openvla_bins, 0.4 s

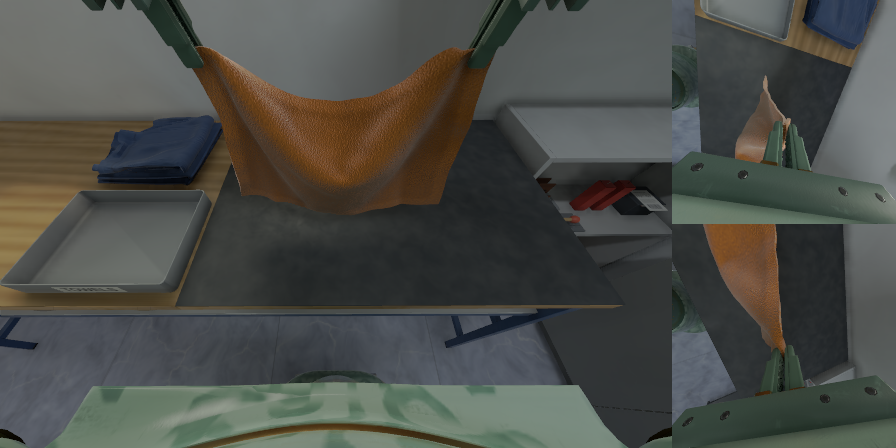R 168 -201 263, 0 26 96, 0 -96 26, 4. L -169 -202 263, 1 26 97, 0 -97 26, 6. Base. Head 0 55. Camera 473, 0 -57 -82

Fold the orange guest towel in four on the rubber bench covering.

128 128 128 128 128 128 5 128 128 128 128 128 128 17 128 128 128 128 128
